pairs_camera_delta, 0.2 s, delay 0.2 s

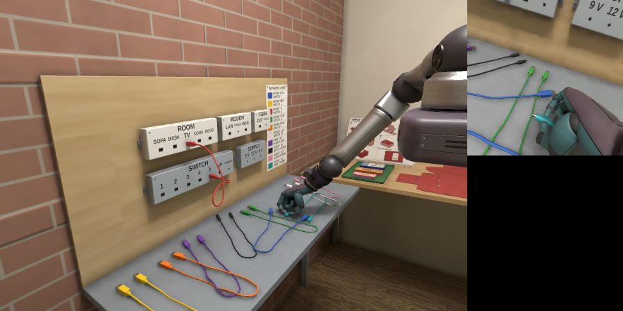R 195 222 988, -22 97 -4, -72 -14 68, 0, tips 18 34 106, 18 56 108, 6 43 64, -10 40 58, -21 40 52. Base. Camera 1278, -4 -97 -24

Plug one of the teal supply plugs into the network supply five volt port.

position x=+2 y=-27 z=-3 thumb thumb_x=+1 thumb_y=+12 thumb_z=-6 index index_x=+3 index_y=-12 index_z=-8 middle middle_x=+0 middle_y=+2 middle_z=-2 ring ring_x=+0 ring_y=+1 ring_z=-1 little little_x=+0 little_y=+0 little_z=-1 | base forward=+0 left=+0 turn_left=+0.0
